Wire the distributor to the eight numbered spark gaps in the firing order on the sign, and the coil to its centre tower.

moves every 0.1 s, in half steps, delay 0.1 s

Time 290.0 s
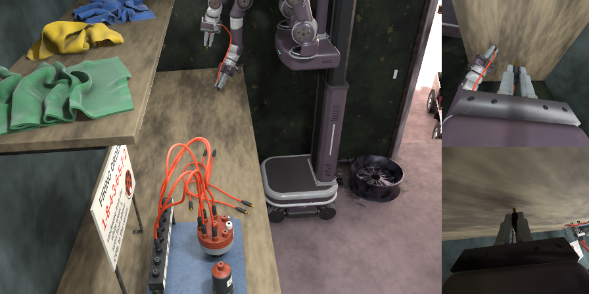C536 R476752734454573450571497430014e516641764 L468680709477595520403477493014e539589683

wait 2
R501490498 L507500495497496501500
R501480498 L512504488496490504500
R503468499 L522508482492484507500
R504456500 L529510477490482511500
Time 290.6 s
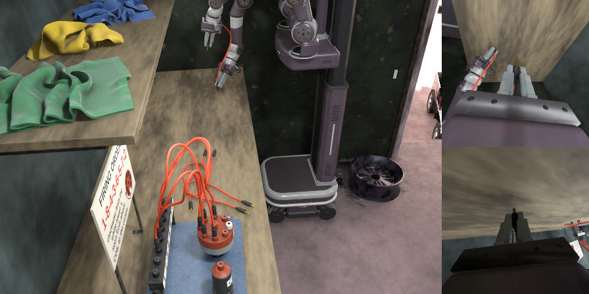C536 R476750734454573450571497430013e516640764 L469681708475595517403476490014e540589683

R508446502 L532512476494480513500
R512440504501500498500 L533512474497480514500
R515438505 L533512474502480514500
R522438506502500496500 L532512476506480514500
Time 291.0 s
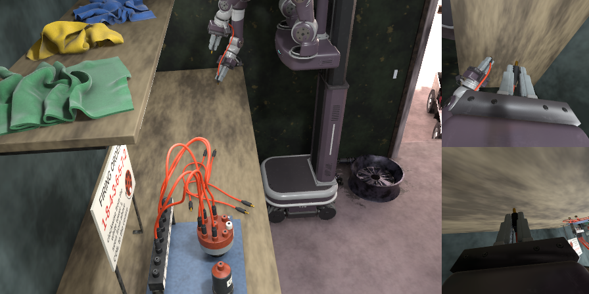C536 R477739735454573450571497430013e520629765 L475684703464593509408467478014e547586682

R525438508503502495500 L533514478510482512500
R527438509503502495500 L533512478513482511500
R528440511502502496500 L535512479516482508500
R528442511504502497500 L534512477520480505500
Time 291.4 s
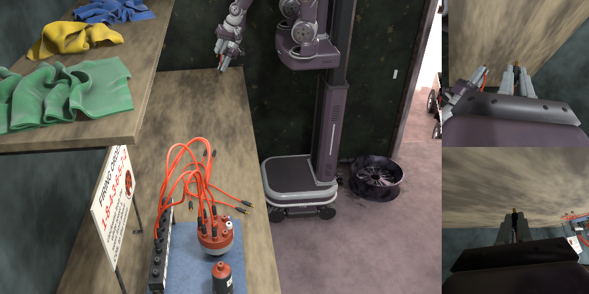C536 R482726737455575452570496429013e526616765 L481687698454588509416460463014e554585680

R528440511504504496500 L532514476523480503500
R530440512504504496500 L534516477525480499500
R530442512504504496500 L534516481529480494500e475484488
R530442512506504496500e555448501 L533512483529480494500e487492491
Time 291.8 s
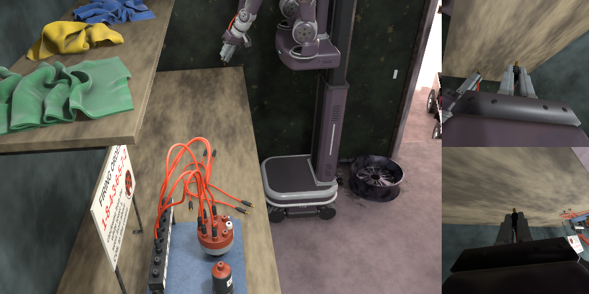C536 R488714739456578455568497427013e536603766 L488690694450585516424466445014e553581677

R530442512506504496500 L533512483529480492500
R530446512505504498500e543448499 L532512485528478489500e495502488
R525452512505504498500 L526508488526480488500e495506482
R520460510505504498500 L521508490523482489500e497506483
